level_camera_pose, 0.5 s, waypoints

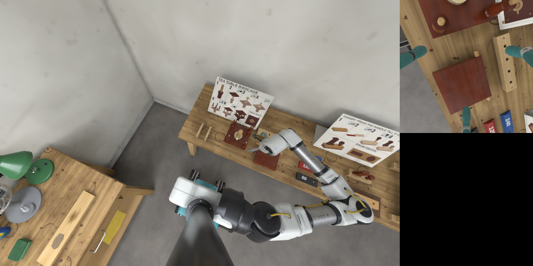R 384 990 293, 13 96 27, 93 -21 31, 142, tips 0 -78 200, 67 39 200, -67 39 200. Base. Camera 1983, 0 93 36, 100 1 0
R596748323513596527593479531142t500500500i500500500m500500500 B500500500

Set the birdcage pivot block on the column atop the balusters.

R608763321510598515599491494175t500467491i529517490m471516491
